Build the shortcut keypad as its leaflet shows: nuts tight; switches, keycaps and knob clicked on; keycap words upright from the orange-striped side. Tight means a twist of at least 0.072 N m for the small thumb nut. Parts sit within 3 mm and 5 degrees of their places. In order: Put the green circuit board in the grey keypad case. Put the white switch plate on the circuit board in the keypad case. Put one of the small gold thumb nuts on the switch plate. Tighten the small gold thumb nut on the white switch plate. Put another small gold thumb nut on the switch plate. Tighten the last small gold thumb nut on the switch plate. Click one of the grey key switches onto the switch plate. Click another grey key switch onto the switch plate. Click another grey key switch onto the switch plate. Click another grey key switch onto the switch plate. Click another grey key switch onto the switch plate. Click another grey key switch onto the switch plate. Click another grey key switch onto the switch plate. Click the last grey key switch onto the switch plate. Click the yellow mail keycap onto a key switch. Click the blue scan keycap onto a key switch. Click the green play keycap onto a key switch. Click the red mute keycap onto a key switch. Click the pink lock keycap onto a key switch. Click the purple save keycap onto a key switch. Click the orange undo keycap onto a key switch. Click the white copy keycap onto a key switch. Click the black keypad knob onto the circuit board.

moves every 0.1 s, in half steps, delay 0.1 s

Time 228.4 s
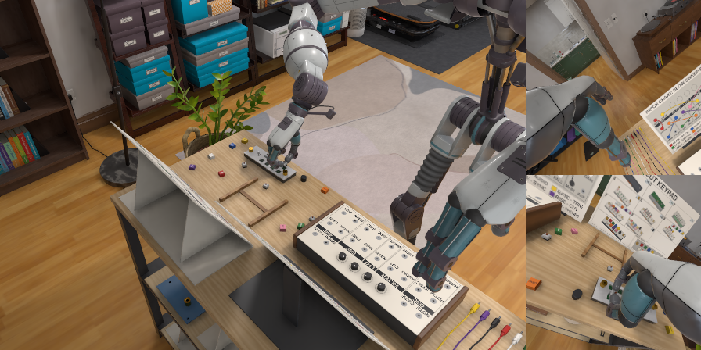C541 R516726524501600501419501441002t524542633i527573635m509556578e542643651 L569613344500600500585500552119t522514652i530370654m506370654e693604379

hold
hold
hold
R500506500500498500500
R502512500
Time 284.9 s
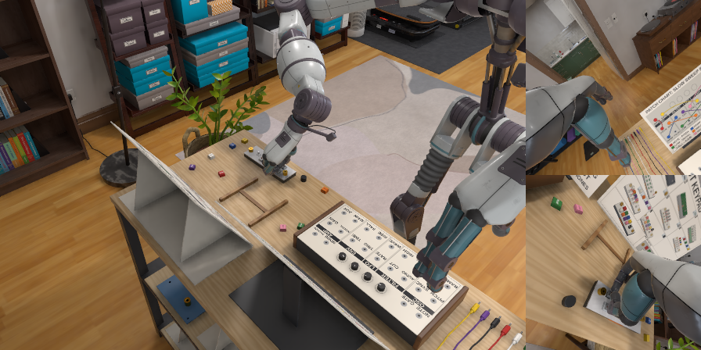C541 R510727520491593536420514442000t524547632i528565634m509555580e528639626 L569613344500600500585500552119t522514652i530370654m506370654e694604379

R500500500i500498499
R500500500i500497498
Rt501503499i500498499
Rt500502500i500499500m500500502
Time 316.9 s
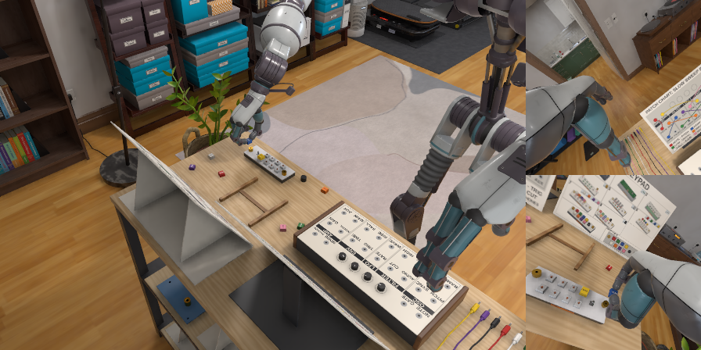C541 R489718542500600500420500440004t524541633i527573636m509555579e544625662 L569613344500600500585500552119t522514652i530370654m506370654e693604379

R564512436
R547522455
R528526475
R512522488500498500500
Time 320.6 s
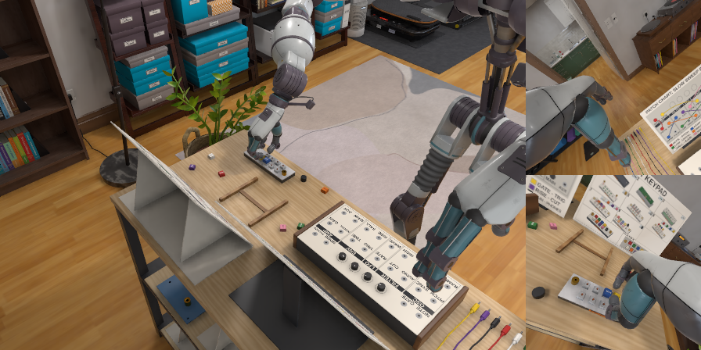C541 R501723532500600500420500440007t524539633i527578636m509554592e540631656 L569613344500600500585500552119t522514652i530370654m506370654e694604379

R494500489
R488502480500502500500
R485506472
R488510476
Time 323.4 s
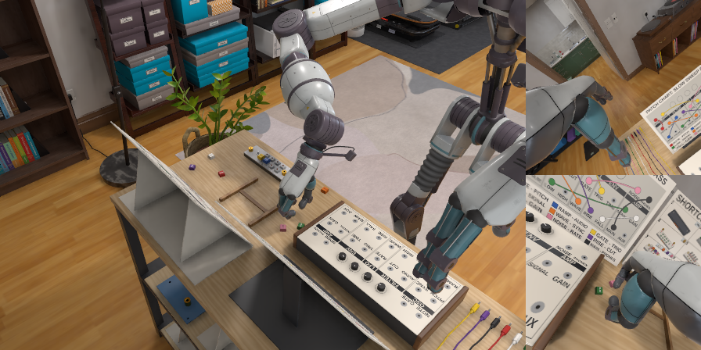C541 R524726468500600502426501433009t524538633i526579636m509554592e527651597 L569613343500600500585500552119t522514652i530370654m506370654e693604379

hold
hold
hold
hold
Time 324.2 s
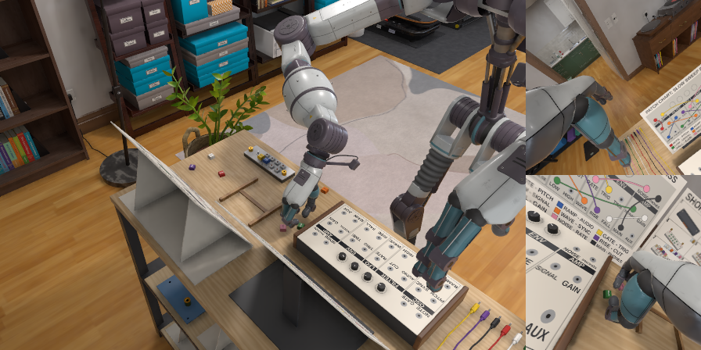C541 R525730465500600501426501433009t524538633i526579636m509554592e528654594 L569613344500600500585500552119t522514652i530370654m506370654e694604379

R503522491
R502516498
R500508500
hold
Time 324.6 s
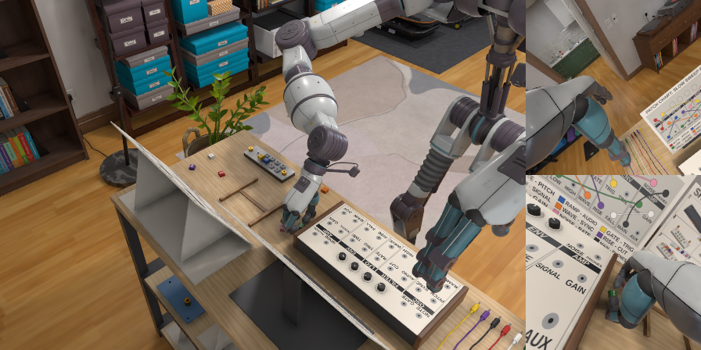C541 R525734464500600501426501433009t524538633i526579636m509554592e529656593 L569613344500600500585500552119t522514652i530370654m506370654e693604379

R500502500
hold
hold
hold
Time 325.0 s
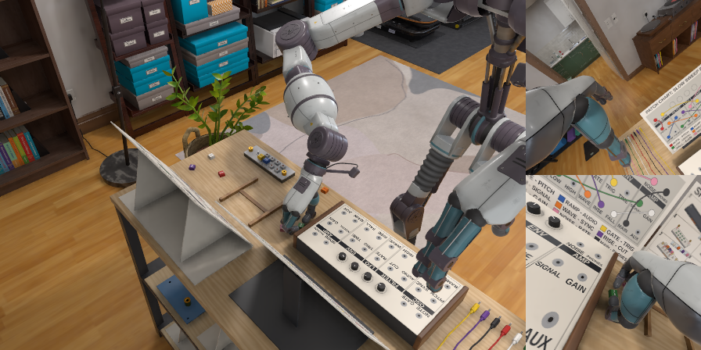C541 R525734464500600501426501433009t524538633i526579636m509554592e529656593 L569613344500600500585500552119t522514652i530370654m506370654e694604379

Rt500502500i500496499
Rt500503500i500494499
Rt500503500i500495500
Rt500503500i501495500
Rt500499500i500500501
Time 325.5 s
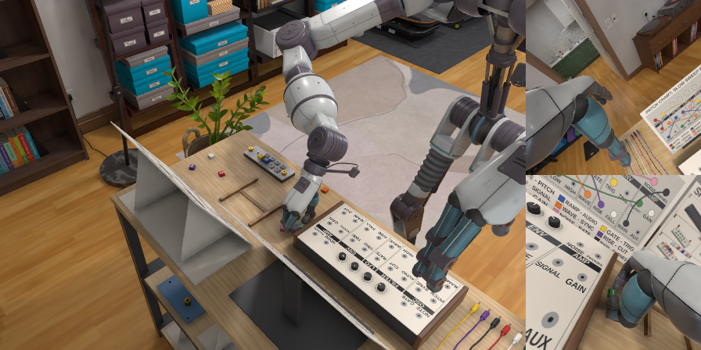C541 R525734464500600501426501433004t524540633i527574635m509554592e529656593 L569613344500600500585500552119t522514652i530370654m506370654e694604379

Rt500501499i500498499
Rt500503498i500496497m500500496
Rt500505498i501495497
R500496500
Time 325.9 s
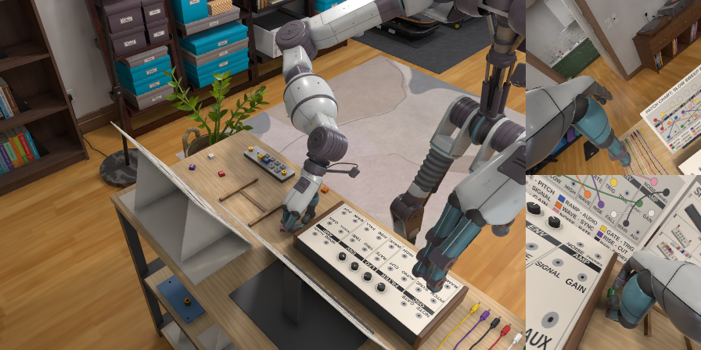C541 R525734464500600501426501433004t524540633i527573635m509554589e529656593 L569613344500600500585500552119t522514652i530370654m506370654e693604379

R500486500t500506498i501494497m500500496
R499478504t500507498i501493497m500500496e493484505
R497472509m500500496
R497476509m500500496
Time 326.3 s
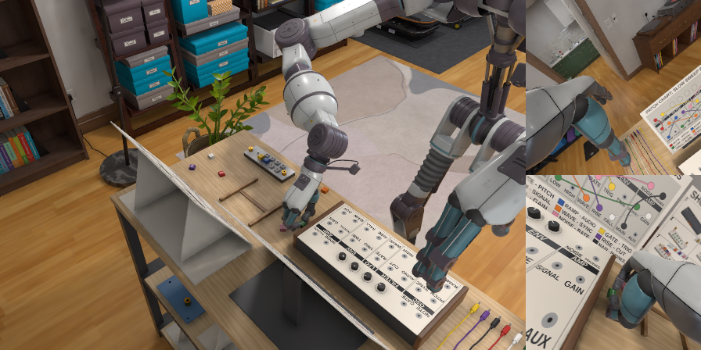C541 R525730465500600501426500433003t524540633i527573636m509554585e528653594 L569613344500600500585500552119t522514652i530370654m506370654e694604379

Rm500500496
Rm500500496
R500500500
Rm500501498
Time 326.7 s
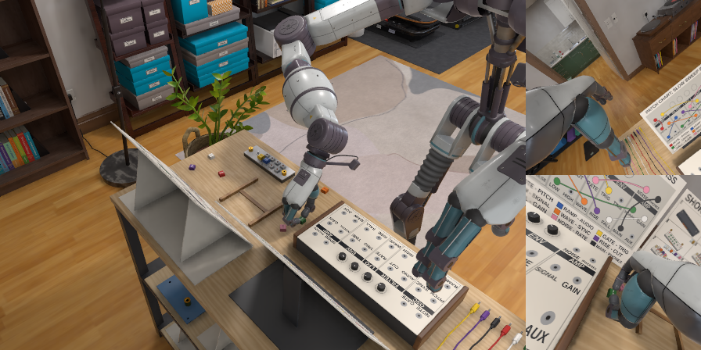C541 R525729465500600501426501433003t524540633i527573636m509554581e527653595 L569613344500600500585500552119t522514652i530370654m506370654e694604379

R497492509
R492482522500498500500
R482466546500484500500
R475452574500460500500e485432596
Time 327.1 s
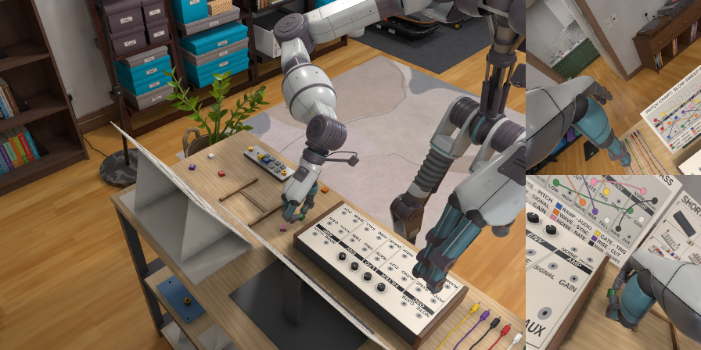C541 R523725469500600501429501430004t524541633i527573636m509555579e526650600 L569613343500600500585500552119t522514652i530370654m506370654e694604379

R469448591500442498500e486410616
R469456591500434498500e491408609
R472472582499434496500
R477484567499440496500e497424563
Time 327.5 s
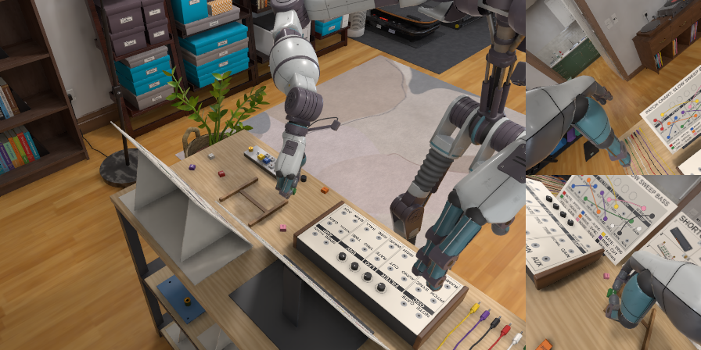C541 R518717485499600501459500409004t524541633i527573636m509555579e525637617 L569613344500600500585500552119t522514652i530370654m506370654e694604379

R478488557499446496500e498428543
R479492554502450498500e499442531
R478498559502452498500
R478502559500452498500
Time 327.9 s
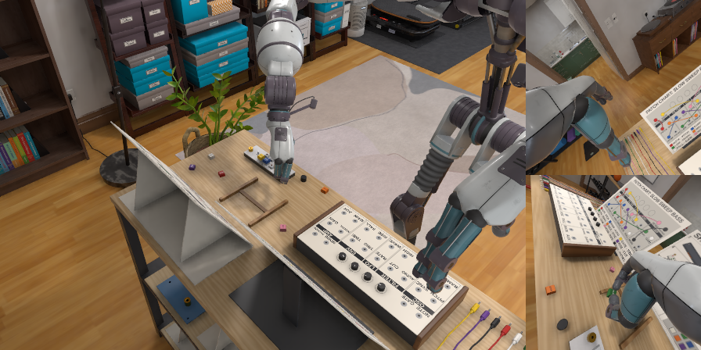C541 R514715497499600501496501400004t524541633i527573636m509555579e524623628 L569613344500600500585500552119t522514652i530370654m506370654e694604379

R478504559500452498500
R474510570502448498500e520536533
R470516585502444498500e522548535
R472528584499452496500e519538529
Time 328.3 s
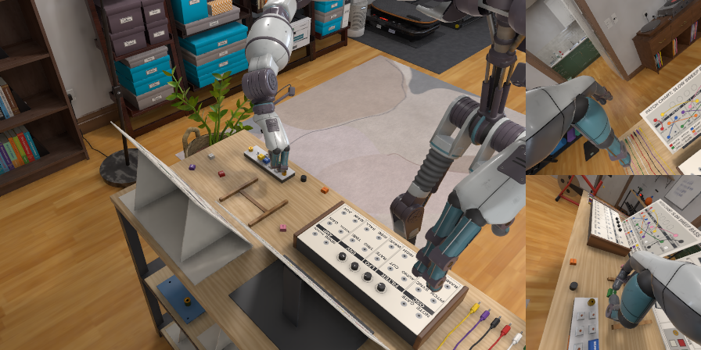C541 R509716510499600500531501405004t524541633i527573636m509555579e527624634 L569613344500600500585500552119t522514652i530370654m506370654e694604379

R475532567500472498500
R485530539
R495528519
R499518504
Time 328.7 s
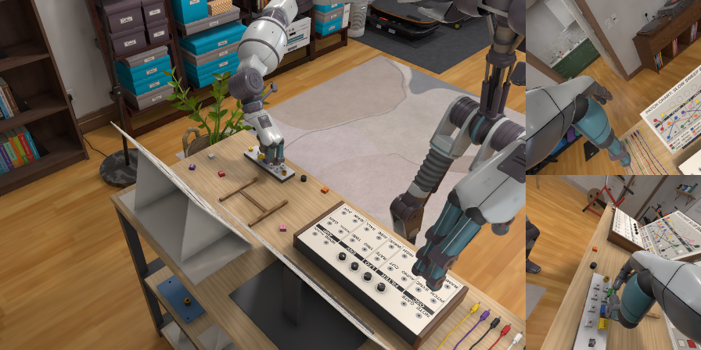C541 R506722523500600500547500412004t524541633i527573636m509555579e531629640 L569613344500600500585500552119t522514652i530370654m506370654e694604379

hold
R500502500
hold
hold
R500500500500498500500
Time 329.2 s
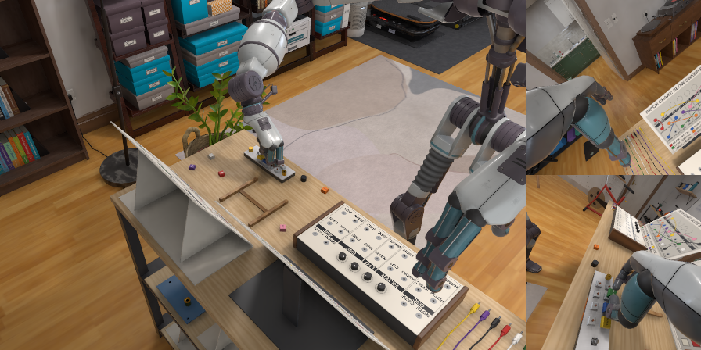C541 R505723523500600500547500412004t524541633i527573636m509555579e531630639 L569613344500600500585500552119t522514652i530370654m506370654e693604379

hold
hold
R500508498509498505500
R502516498516496509500
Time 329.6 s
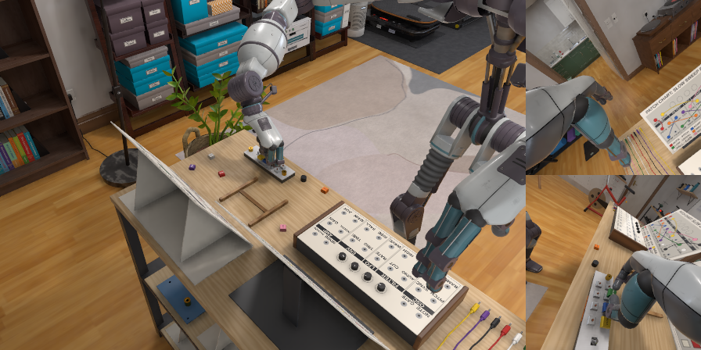C541 R505723523500600501547501412004t524541633i527573636m509555579e531630639 L569613344500600500585500552119t522514652i530370654m506370654e693604379

R503516495514496508500
R501512496
R500508500502500502500
hold
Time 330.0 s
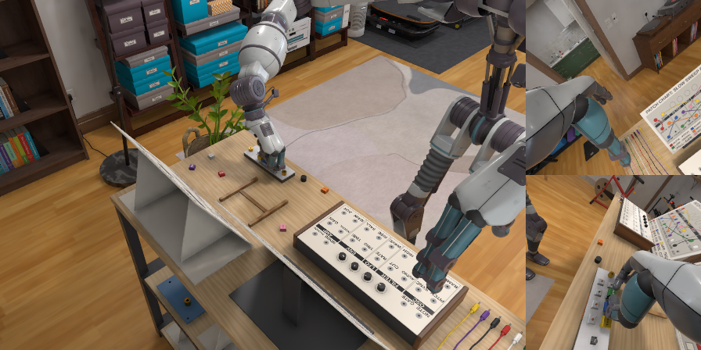C541 R505726522495600508549509413003t524541633i527573636m509555579e529630635 L569613344500600500585500552119t522514652i530370654m506370654e693604379

hold
hold
Rt501505498i501495498
Rt500502499i500498499
Rt500499500i500501500
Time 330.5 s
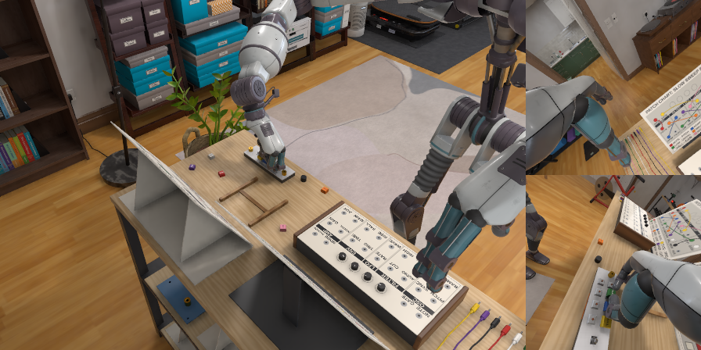C541 R506726522495600509549510413003t524541633i527573636m509555579e529630635 L569613344500600500585500552119t522514652i530370654m506370654e693604379

hold
Rt500498500i500501500
Ri500502500
Rt500496501i499503500
Rt500495501
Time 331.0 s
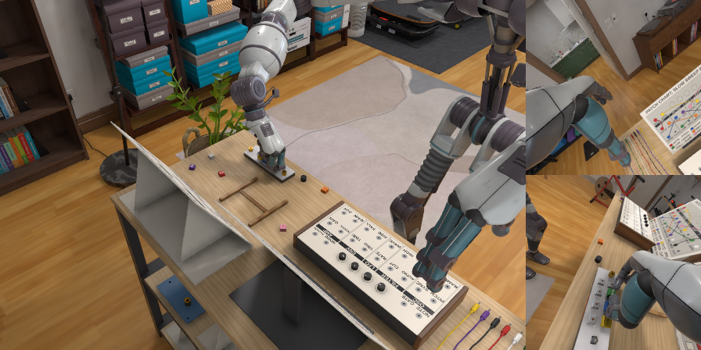C541 R506726522495600509549510413005t524540632i527575636m509555579e529630635 L569613344500600500585500552119t522514652i530370654m506370654e693604379

Rt500495501i500501500
Rt500495502
R500500500
R496492501497500496500
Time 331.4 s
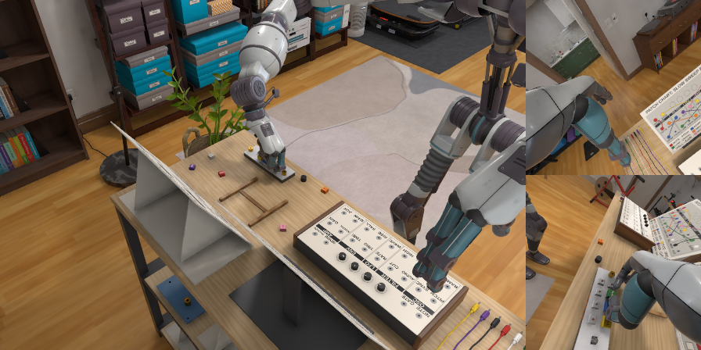C541 R506726522495600509549510413008t524538632i526577636m509555579e529630635 L569613344500600500585500552119t522514652i530370654m506370654e694604379

R492482501493500495500
R486480502489502494500t501500501i500501500m500500502
R486484502486502492500t500503500m500499507
R490492502t500504499m500498509
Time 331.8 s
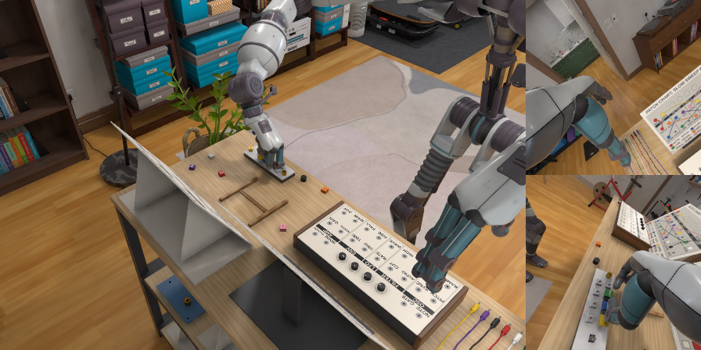C541 R504723523498600504549505413011t524535634i527577636m509555580e529630637 L569613344500600500585500552119t522514652i530370654m506370654e693604379

Rm500499509
Rm500500507
R500502498
hold
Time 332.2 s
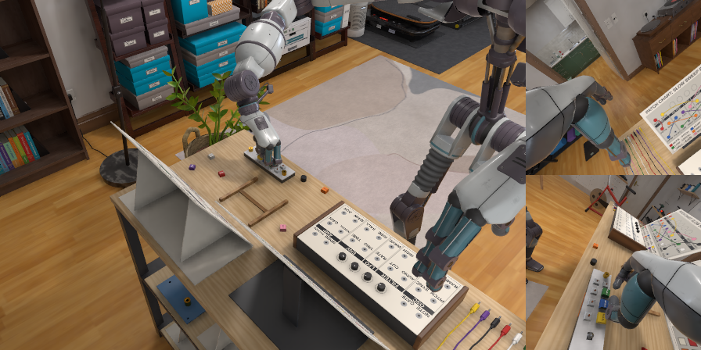C541 R503722523500600501549501413007t524538633i526577636m509554590e530631638 L569613344500600500585500552119t522514652i530370654m506370654e693604379

R500500500
R502500500
R508500497e498494500
R517502491e498494498
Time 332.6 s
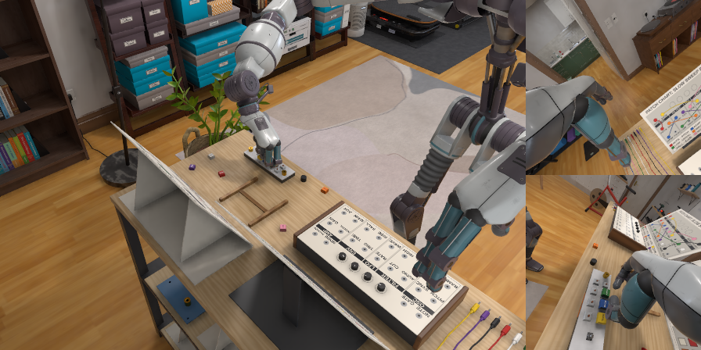C541 R504723522500600501548501413007t524538633i526577636m509554592e530630638 L569613344500600500585500552119t522514652i530370654m506370654e693604379

R522502488e500496498
R524502488500502500500
R519508491
R513516494
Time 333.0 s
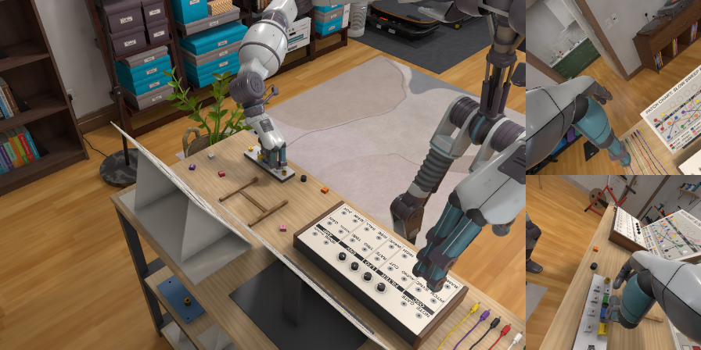C541 R508723520500600501548501412007t524538633i526577636m509554592e530630637 L569613344500600500585500552119t522514652i530370654m506370654e694604379

R506518497
R502514500
R500508500
hold
